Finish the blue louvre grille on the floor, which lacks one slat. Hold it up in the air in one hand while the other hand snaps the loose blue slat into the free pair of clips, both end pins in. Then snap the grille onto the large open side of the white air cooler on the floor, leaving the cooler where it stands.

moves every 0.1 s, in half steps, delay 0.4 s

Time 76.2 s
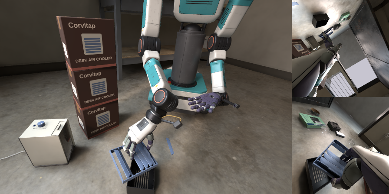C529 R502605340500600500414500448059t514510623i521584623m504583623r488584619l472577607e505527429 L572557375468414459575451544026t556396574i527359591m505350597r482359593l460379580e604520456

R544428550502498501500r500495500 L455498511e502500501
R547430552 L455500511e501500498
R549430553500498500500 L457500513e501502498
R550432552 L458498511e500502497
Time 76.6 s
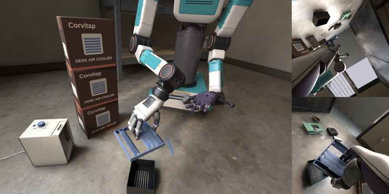C529 R508583347500600499416500446059t514510623i521584623m504583623r488584619l472577607e496527438 L565557376468414459575451545026t556396574i527359591m505350597r482359593l460379580e604520456

R553444557 L467500508e501502496
R561458564500498500500e538504541 L475498507e501502496
R563480568e542502550 L486500504
R566494571500498500500
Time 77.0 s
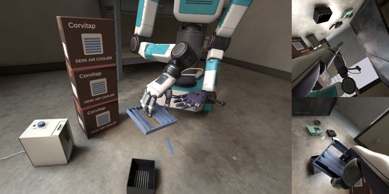C529 R517569357500600499417499444059t514510623i521584623m504582623r487584620l472577607e498527444 L556557379468414459575451545026t556396574i527359591m505350597r482359593l460379580e604520456

R566504571
R566508571503498500500
R559508563t502533491e522492535
R547506552500498500500e516494527
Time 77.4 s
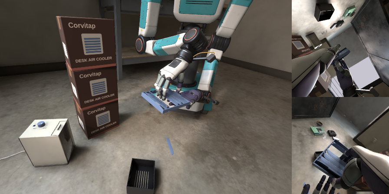C529 R530560371500600499418499443059t514510623i521584623m504582623r487584620l472577607e504528453 L550557380468414459575451545026t556396574i527359591m505350597r482359593l460379580e604520456

R535504539e513494522
R524502527
R514500515
hold
